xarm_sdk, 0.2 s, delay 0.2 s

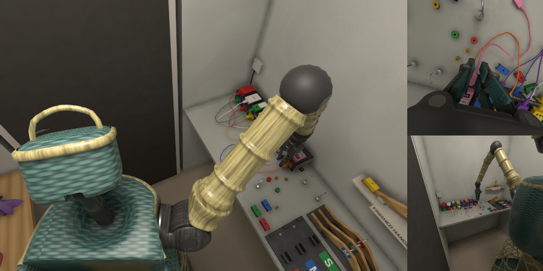R 456 -679 152, 0 1 -100, 87 49 0, 13. Base. Camera -158 -211 1180, 58 -6 -81, -2 -100 6
arm.set_servo_cartesian([455.9, -678.6, 152.1, 179.8, -0.6, 119.6])
arm.set_gripper_position(99)
base.move(0.0, 0.0, 0.0)

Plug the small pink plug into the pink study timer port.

arm.set_servo_cartesian([468.7, -705.6, 103.9, 179.9, 0.0, 116.2])
arm.set_gripper_position(3)
base.move(-0.1, 0.0, 0.0)
